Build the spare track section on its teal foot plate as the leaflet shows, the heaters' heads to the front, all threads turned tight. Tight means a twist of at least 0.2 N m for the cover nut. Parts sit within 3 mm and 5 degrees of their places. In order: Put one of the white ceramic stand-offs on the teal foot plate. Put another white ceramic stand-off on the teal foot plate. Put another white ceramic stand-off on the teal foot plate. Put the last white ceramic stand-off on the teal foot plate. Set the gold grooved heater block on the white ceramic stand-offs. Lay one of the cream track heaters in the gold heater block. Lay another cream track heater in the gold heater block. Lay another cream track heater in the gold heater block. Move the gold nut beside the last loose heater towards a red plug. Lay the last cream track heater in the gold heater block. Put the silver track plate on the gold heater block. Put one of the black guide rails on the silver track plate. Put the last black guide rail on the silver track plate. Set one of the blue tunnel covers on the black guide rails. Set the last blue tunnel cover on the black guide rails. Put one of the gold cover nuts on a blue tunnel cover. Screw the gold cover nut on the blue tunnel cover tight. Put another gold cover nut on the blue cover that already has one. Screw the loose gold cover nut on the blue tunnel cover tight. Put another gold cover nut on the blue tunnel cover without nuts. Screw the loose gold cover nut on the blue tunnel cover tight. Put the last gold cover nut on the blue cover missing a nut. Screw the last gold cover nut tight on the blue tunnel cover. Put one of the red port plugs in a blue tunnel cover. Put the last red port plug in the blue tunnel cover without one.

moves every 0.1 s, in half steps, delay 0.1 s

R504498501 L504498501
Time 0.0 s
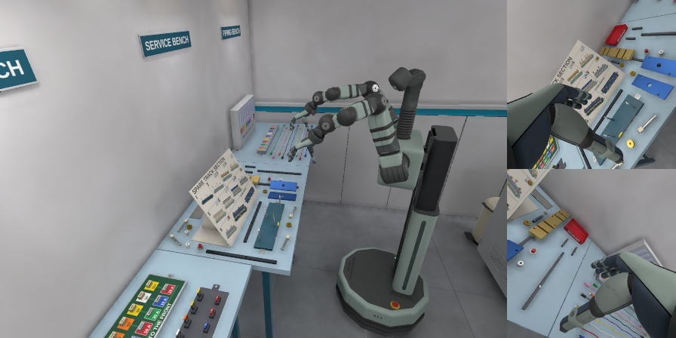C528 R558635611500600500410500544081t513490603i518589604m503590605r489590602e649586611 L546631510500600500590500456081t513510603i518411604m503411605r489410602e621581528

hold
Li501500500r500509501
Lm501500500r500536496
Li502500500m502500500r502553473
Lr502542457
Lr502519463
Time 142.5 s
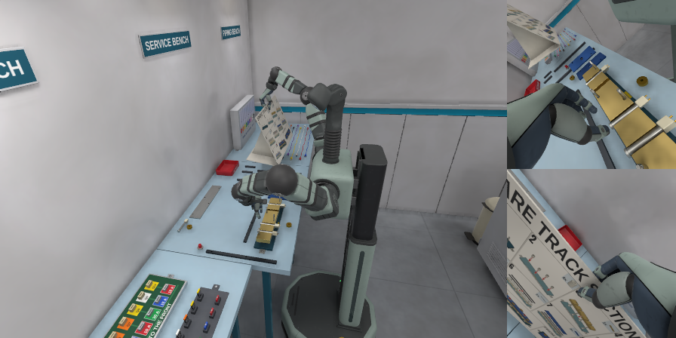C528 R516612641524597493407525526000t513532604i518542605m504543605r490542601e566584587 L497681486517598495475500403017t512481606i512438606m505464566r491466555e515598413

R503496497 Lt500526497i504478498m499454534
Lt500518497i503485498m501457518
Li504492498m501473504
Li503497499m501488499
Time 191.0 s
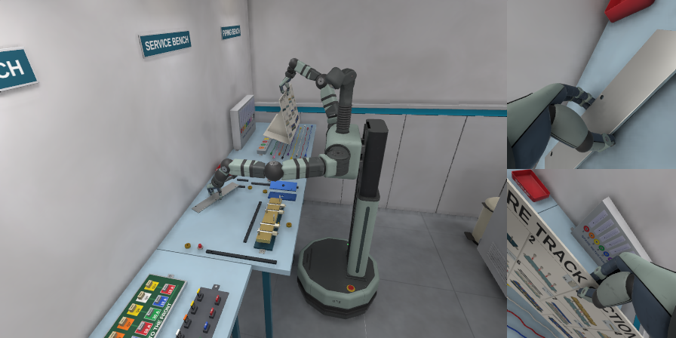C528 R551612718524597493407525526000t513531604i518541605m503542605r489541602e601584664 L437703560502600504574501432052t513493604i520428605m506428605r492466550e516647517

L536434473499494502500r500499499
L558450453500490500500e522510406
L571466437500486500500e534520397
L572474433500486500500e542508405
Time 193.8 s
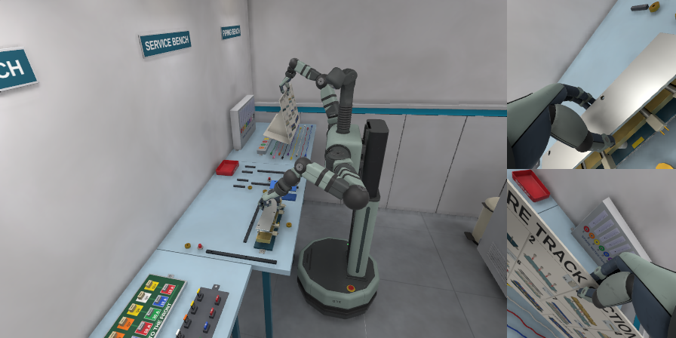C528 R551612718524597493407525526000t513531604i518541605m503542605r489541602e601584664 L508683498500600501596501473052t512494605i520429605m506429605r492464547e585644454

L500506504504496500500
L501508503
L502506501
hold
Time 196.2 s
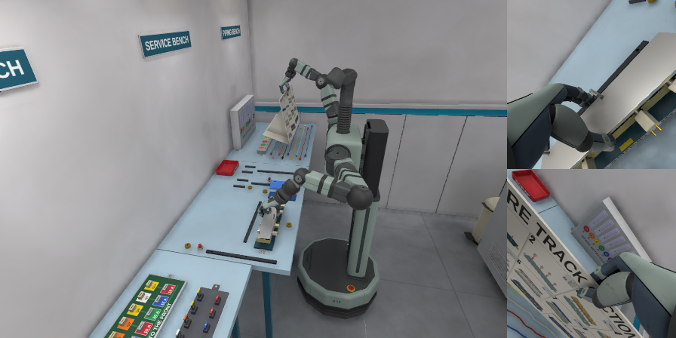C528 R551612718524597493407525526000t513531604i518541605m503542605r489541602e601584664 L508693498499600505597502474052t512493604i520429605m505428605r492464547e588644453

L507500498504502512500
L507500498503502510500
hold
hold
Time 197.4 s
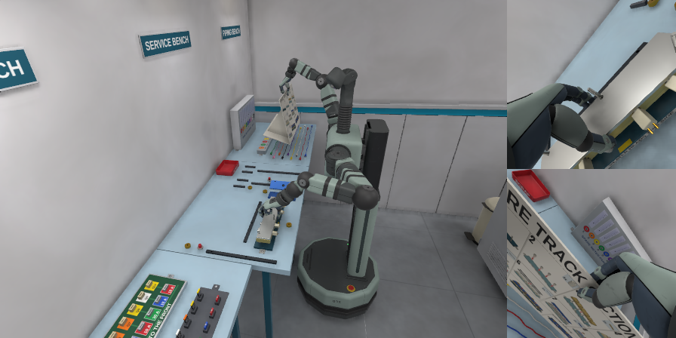C528 R551612718524597493407525526000t513531604i518541605m503542605r489541602e601584665 L508694498493600507596509473057t512495604i520426605m505426605r492464547e593645454

Lt500508500i500491500m500491500r500501504
Lt500506500m500492500r500502505
Li500497500m500497500r500502505
L502492501i500502500m500501500r500501504
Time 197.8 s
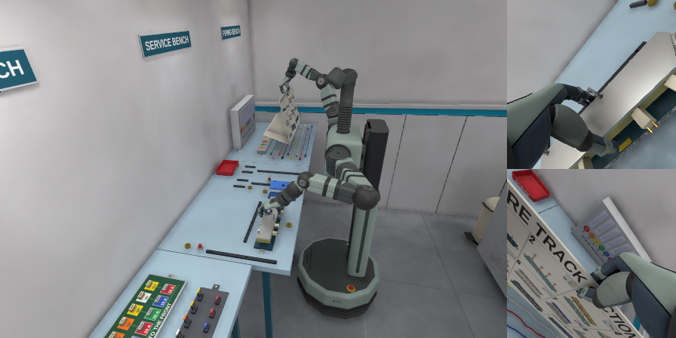C528 R551612718524597493407525526000t513531604i518541605m503542605r489541602e601584665 L508694498493600507596508473071t512502605i520418605m505418605r492466550e593645454

L502478501t500499500m500502500r500500503
L503462499
L503450499r500500501
L502450501r500500501
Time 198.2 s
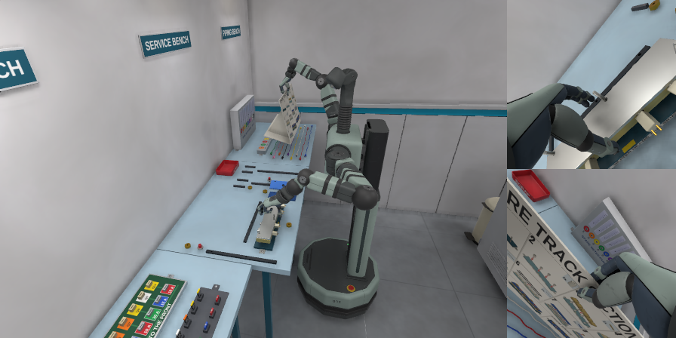C528 R551612718524597493407525526000t513531604i518541605m503542605r489541602e601584665 L508689498493600507596508473069t512501605i520420605m505419605r492466555e592644453

L500458500
L500472500
hold
hold
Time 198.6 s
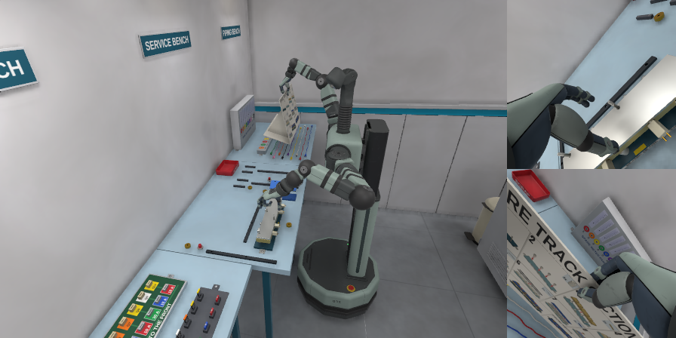C528 R551612718524597493407525526000t513531604i518541605m503542605r489541602e601584665 L508681498493600507596508473069t512501605i520420605m505419605r492466555e590644453

hold
hold
hold
L503500497
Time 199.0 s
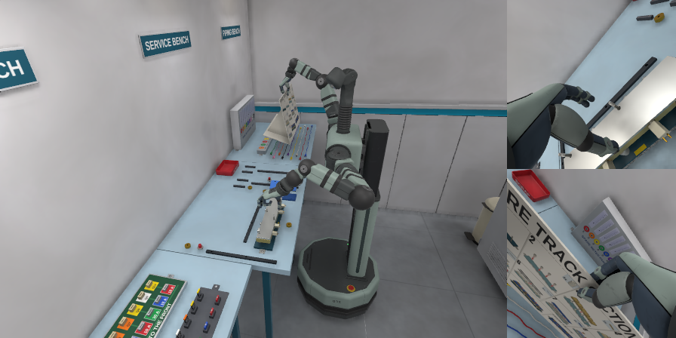C528 R551612718524597493407525526000t513531604i518541605m503542605r489541602e601584665 L508681498493600507596508473069t512501605i520420605m505419605r492466555e590644453

hold
hold
hold
L495486502t500497500i500503500m500504500
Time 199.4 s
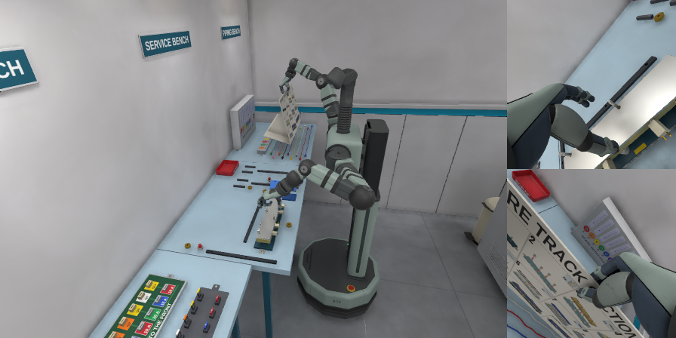C528 R551612718524597493407525526000t513531604i518541605m503542605r489541602e601584665 L508681498493600507596508473069t512501605i520420605m505419605r492466555e590644453

L484476509t500493500i500506500m500507500
L458498521497500497500t500490500i500509500m500510500
L436530529494500493500t500489500i500510500m500511500
L425552536492500493500t500489500i500511500m500511500
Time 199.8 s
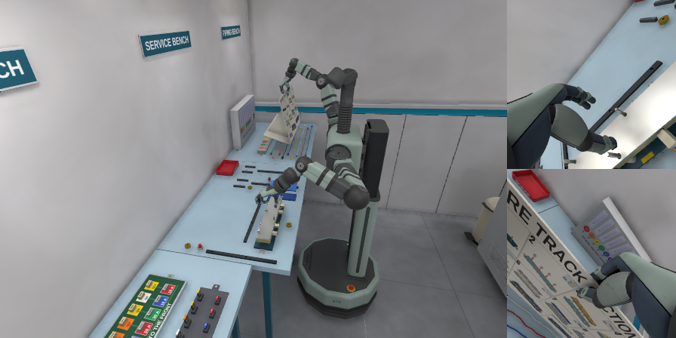C528 R552612718524597493407525526000t513531604i518541605m503542605r489541602e601584665 L501680501495600505596506473053t513493605i520428605m505428605r492466555e577644455

L427558535492500493500t500490500i500511500m500511500
L453556523t500490500i500511500m500511500
L481554512498498499500t500491500i500505500m500505500
L497546503t500497500i500506500m500505500
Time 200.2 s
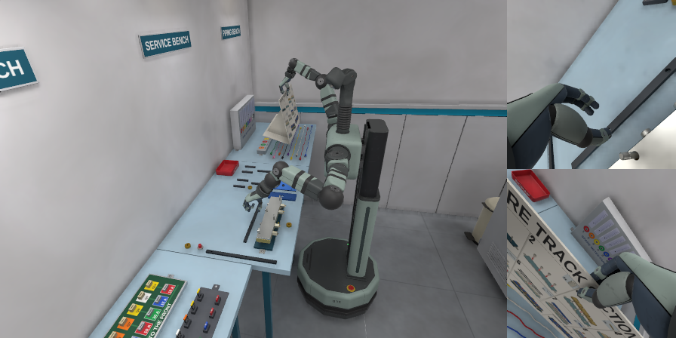C528 R551612718524597493407525526000t513531604i518541605m503542605r489541602e601584664 L488691507500600501596500473030t513482605i520440606m505440605r492466555e564646458

L503538499t500496500
L503522499t500495498i500504499m500503499
Lt500499500i500501500m500501500
L502500501t500500501
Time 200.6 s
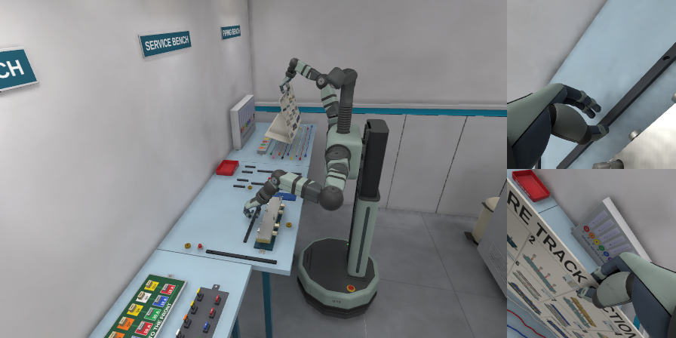C528 R552612718524597493407525526000t513531604i518541605m503542605r489541602e601584664 L488700507500600501597501474018t513476604i520446605m505445605r492466555e564647458

Lt500501500
L503500499
L503510499
L502522501
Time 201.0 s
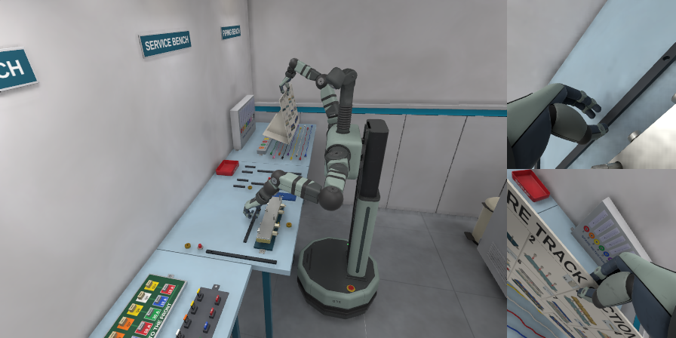C528 R551612718524597493407525526000t513531604i518541605m503542605r489541602e601584664 L488700507500600501596501474018t513476604i520445606m505445605r492466555e564647458

L502528501498502499500t500500501
L500524500
L500514500
hold
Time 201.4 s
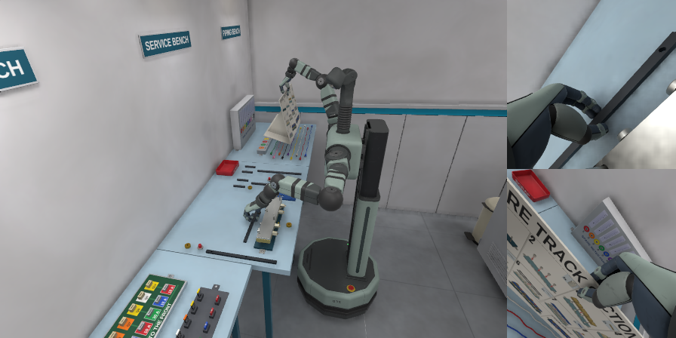C528 R551612718524597493407525526000t513531604i518541605m503542605r489541602e601584664 L487705508499600500596501473018t513477605i520447605m505445605r492466555e564647458

hold
L503512499
Lt500497500i500502500m500502500
Lt500494500i500505500m500505500
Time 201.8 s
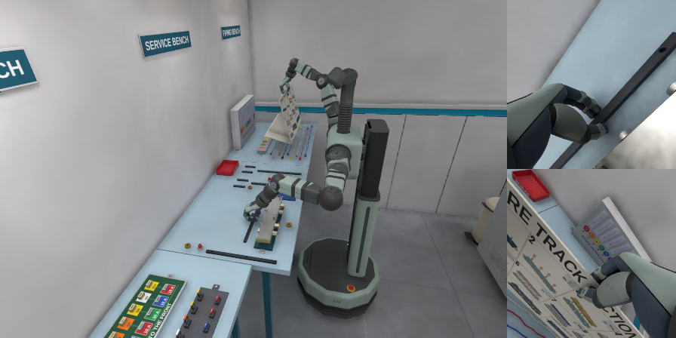C528 R552612718524597493407525526000t513531604i518541605m503542605r489541602e601584665 L487705508499600500596501473018t512476605i520446605m505445605r492466555e563647458

hold
L503512499500500500500t500493500i500506500m500505500
Lt501491499i500500499m500505500
Lt501496499m500503500
